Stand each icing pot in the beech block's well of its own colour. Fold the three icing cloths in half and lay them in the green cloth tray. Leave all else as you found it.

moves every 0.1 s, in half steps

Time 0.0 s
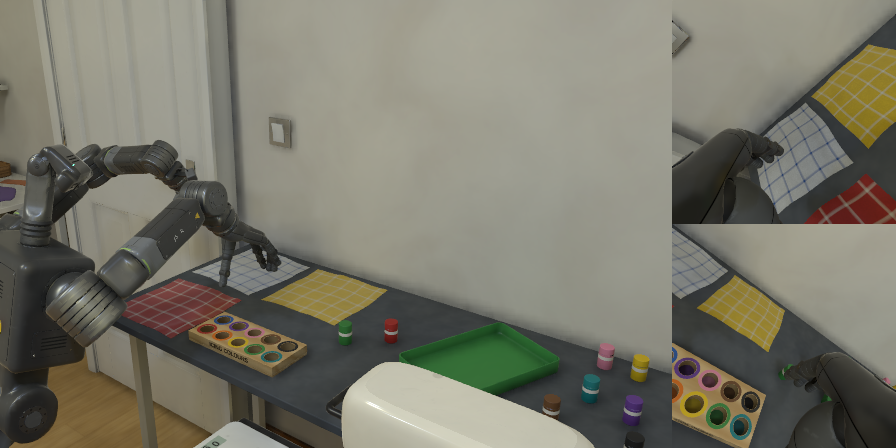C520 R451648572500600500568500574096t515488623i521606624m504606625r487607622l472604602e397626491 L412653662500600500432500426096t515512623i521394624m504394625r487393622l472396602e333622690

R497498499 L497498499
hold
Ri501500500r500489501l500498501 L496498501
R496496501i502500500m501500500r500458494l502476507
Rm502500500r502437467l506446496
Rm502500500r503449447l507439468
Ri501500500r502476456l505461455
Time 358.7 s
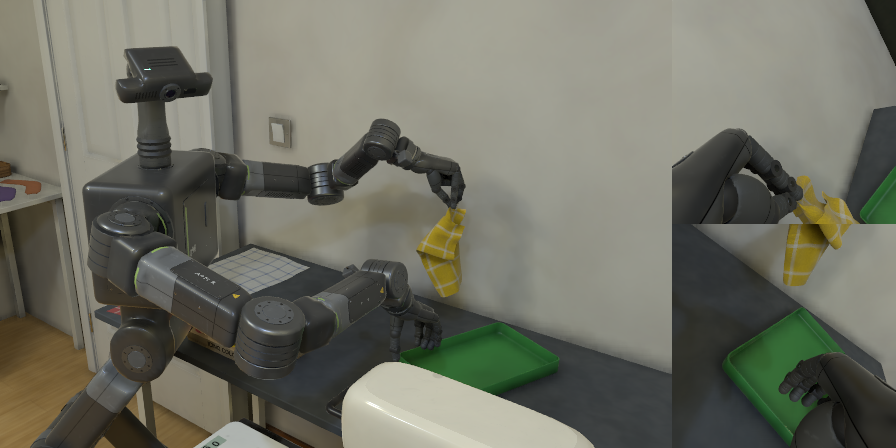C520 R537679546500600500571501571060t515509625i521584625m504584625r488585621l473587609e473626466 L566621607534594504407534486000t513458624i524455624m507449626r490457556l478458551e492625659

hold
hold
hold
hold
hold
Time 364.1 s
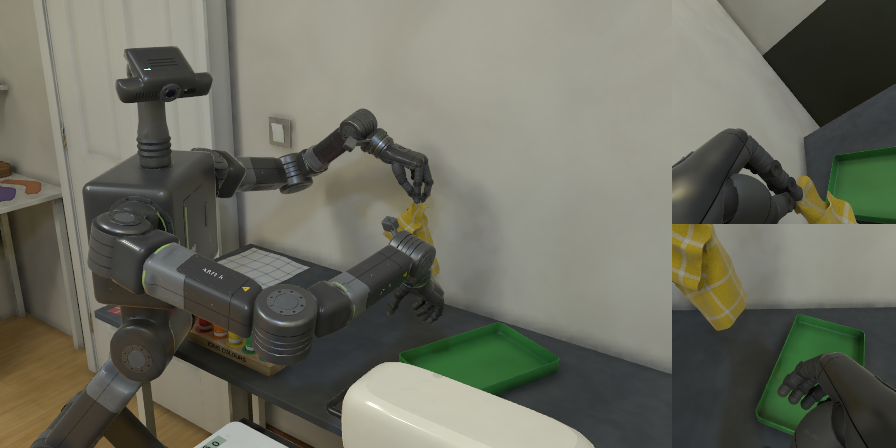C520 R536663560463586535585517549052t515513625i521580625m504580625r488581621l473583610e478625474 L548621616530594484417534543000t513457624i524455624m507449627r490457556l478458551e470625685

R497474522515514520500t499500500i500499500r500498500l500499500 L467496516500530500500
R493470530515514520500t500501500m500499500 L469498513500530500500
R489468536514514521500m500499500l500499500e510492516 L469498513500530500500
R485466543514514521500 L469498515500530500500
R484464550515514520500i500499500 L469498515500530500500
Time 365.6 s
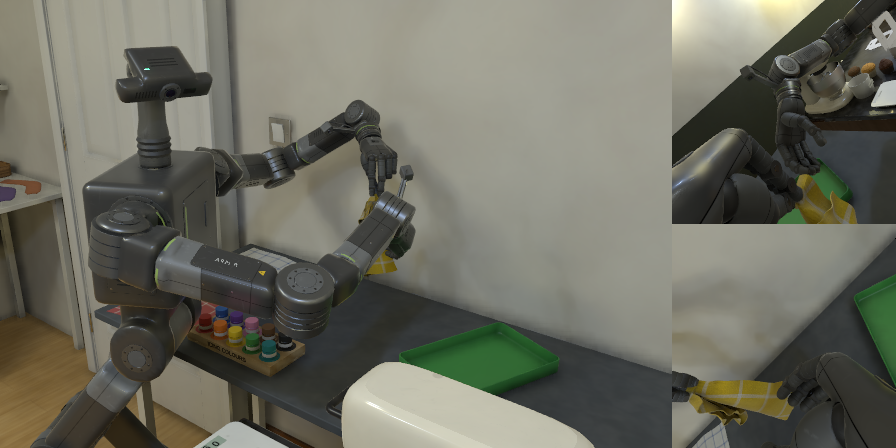C520 R524635602450532581580553528045t515517625i521577625m504578625r488578621l472580610e485624491 L523621629508594466478535591000t512457624i524456624m507448627r490457556l478458551e457624693

R484472539512510515500 L477496508500522500500
R487478530508508510500 L481496507500518500500
R490486519505506507500 L487498505500512500500
R493490511504504505500 L490498501503506501500
hold
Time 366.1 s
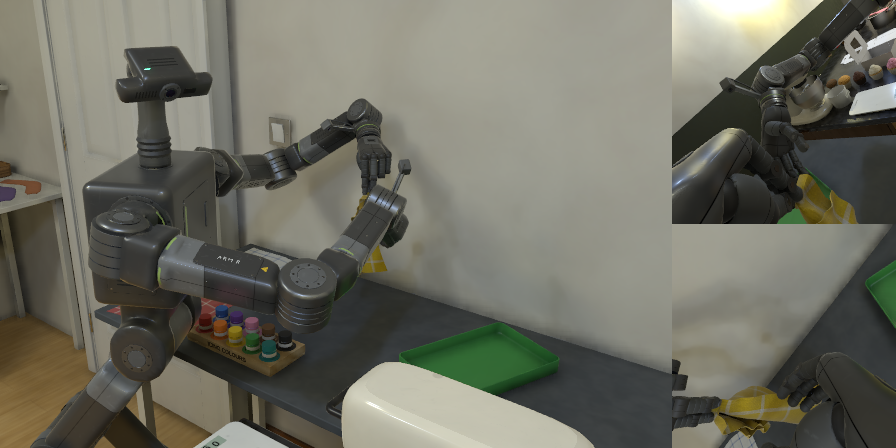C520 R522630609453523585577558527045t515517625i521577625m504577625r488578621l472580610e486623494 L519620631503594466489534593000t512457624i524456624m507448627r490457556l478458551e458625692

R497496499 L497498497500502500500
hold
hold
hold
hold
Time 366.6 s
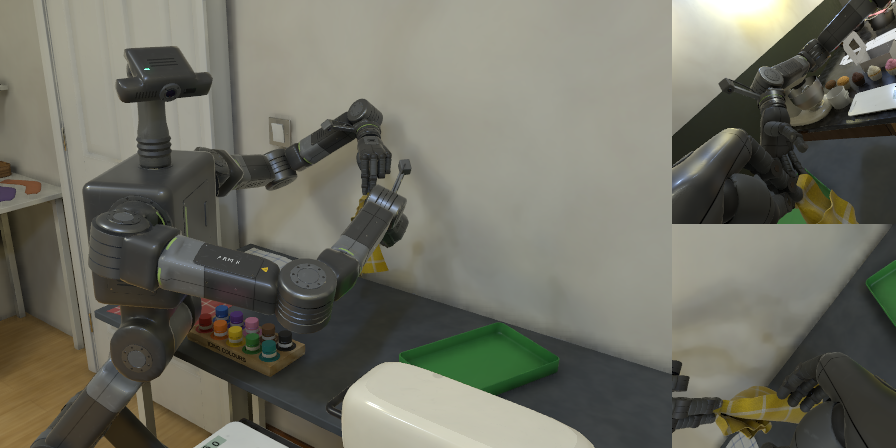C520 R522630609453523585577558527045t515517625i521577625m504577625r488578621l472580610e486623494 L519621630503594466489535593000t512457624i524456624m507448627r490457556l478458551e458625692

R496498499i500499500l500501500
R496498499500502500500r500498500l500499500
R494498502501506502500t500505500i500497500m500499500l500498500
R492498503499506503500t500502500m500498500l500499500
R489498504499508503500t500505500i500497500r500498500l500498500
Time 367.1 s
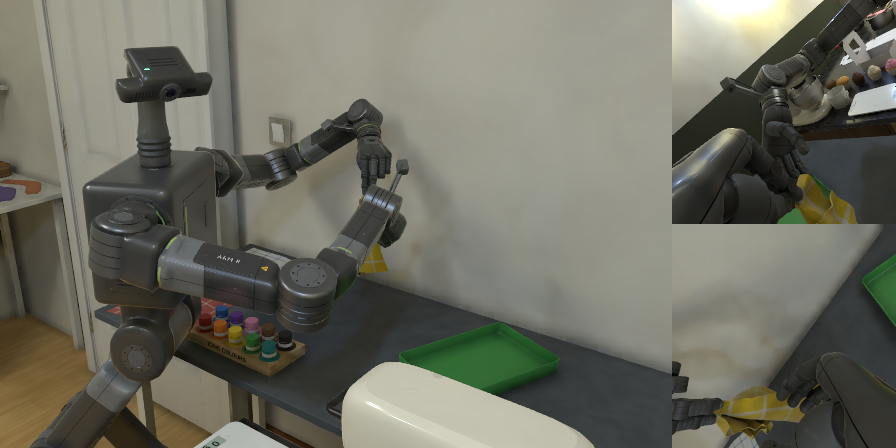C520 R521630610456523587577559524041t515519625i521574625m504576625r488576621l472579610e486623494 L519621630503594466489534593000t512457624i524456624m507448627r490457556l478458551e458625692

R487498505499510504500t501510498i500494499m500496499r500497500l500497500
R486500503499510504500t500501500i500499500m500499500
R489500504499510504500t500505499i500497500m500498500r500497500l500497500
R487498505499512504500t499497501i500501501l500499500
R487498505499512504500t500501500i500499500m500499500r500497500l500497500
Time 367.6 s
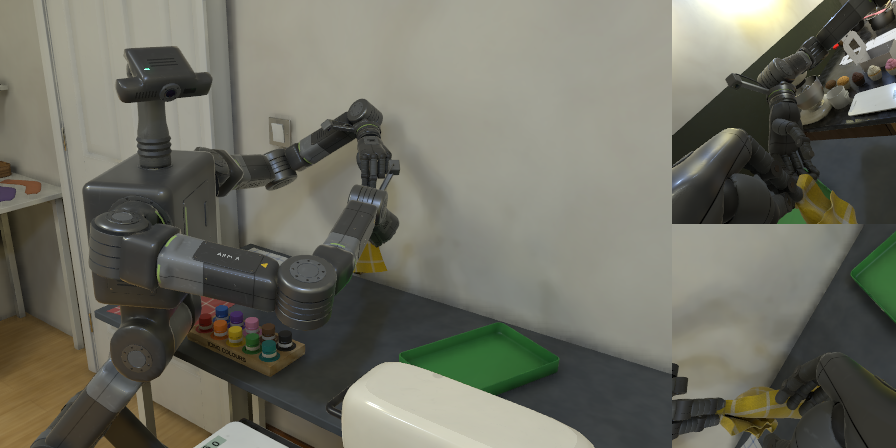C520 R518631612464522591576563515033t515524624i521571626m504573625r488572621l472575610e486621493 L519621630503594466489534593000t512457624i524456624m507448627r490457556l478458551e458625692

R487498505499512503500t500508499i500495499m500498500e502484499
R487498505499510504500t500501500i500497500m500496500r499498500l500497500e503482501
R487500505498510505500t500503500i500497500m500499500e503486503
R487500507498512505500t500498500m500499500r500498500
R487498507499512504500l500498500
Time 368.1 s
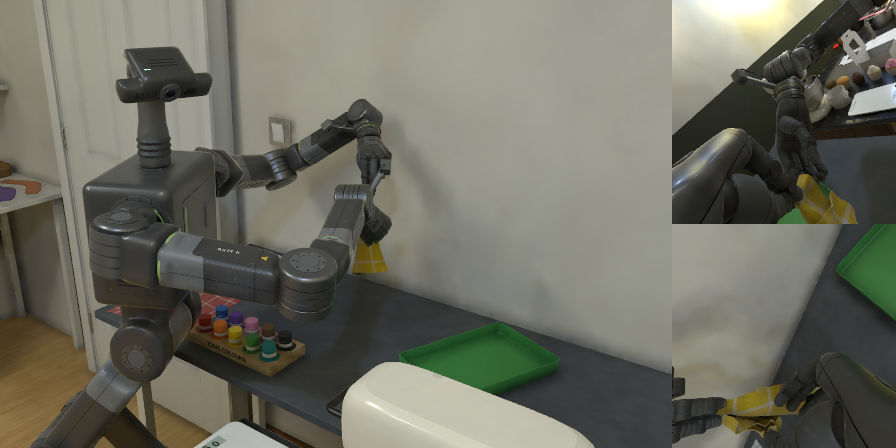C520 R516631614473522594575566506026t515527624i521567625m504571625r487569621l472572610e487618493 L519621630503594466489534593000t512457624i524456624m507448627r490457556l478458551e458625692

R487498505499510504500t500506499i500496499m500498500r500497500l500497500
R487500505499510503500t500500501i500499500m500496500
R486498507499512503500t500503500i500498500m500499500r500497500l500497500
R487498507499512504500t501513496i500492498m500496499
R488500508499510504500t500500501i500499500m500497500
